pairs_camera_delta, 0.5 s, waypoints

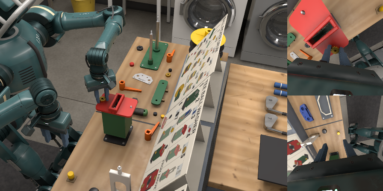R -271 140 1055, 0 72 69, -96 -21 21, 50. L -164 12 1337, 0 72 70, -93 26 -27, 26. Base. Camera 1137, 1 -72 -69

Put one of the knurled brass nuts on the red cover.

R: position x=+0 y=+0 z=+0 rotation rx=+0.4 ry=+0.1 rz=-0.4 | L: rotation rx=+0.4 ry=+0.2 rz=+0.0 grip=+11 | base forward=+0 left=+0 turn_left=+0.0
